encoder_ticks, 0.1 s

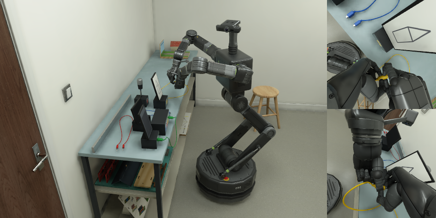R joints -49 118 49 127 89 -49 31, 387 -207 180, -15 -3 -99, 83 54 -15, 3, tips 16 33 107, 19 58 107, 6 45 63, -10 43 56, -22 42 51. L joints 113 4 -118 101 108 -24 157, 372 -207 184, -19 -94 -28, -29 -22 93, 0, tips 17 -36 106, 19 -56 108, 7 -44 63, -10 -42 57, -21 -40 52. Torso joints 286. Base. Camera 878 1825 1078, -16 -86 -47, -98 21 -5
1496,3394,2607,3492,3060,1495,2404,3,16,33,107,19,58,107,6,45,63,-10,43,56,-22,42,51,3334,2092,710,3194,3281,1780,3831,0,17,-36,106,19,-56,108,7,-44,63,-10,-42,57,-21,-40,52,286,0,0,2048

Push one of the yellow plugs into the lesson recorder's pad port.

1495,3394,2607,3493,3057,1495,2406,5,17,31,107,19,60,107,6,45,63,-11,43,56,-22,42,52,3334,2091,712,3193,3281,1780,3830,0,21,-59,89,24,-33,90,7,-45,62,-11,-42,56,-21,-41,51,286,0,0,2048
